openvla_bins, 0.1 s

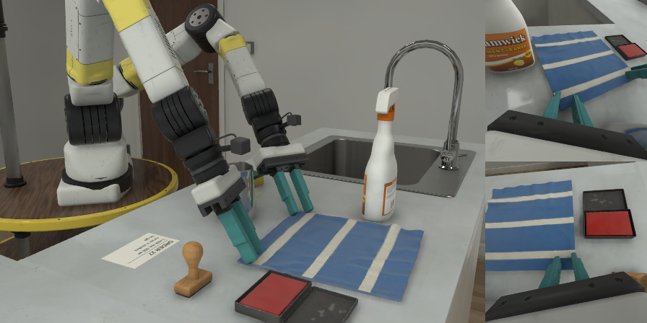R 16 153 812, 46 89 9, -29 25 -92, 26. L 123 99 1010, 32 87 -38, -88 12 -45, 26. Camera 378, 0 -97 -26

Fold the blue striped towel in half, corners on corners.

128 127 129 128 128 128 38 127 128 128 127 128 128 38
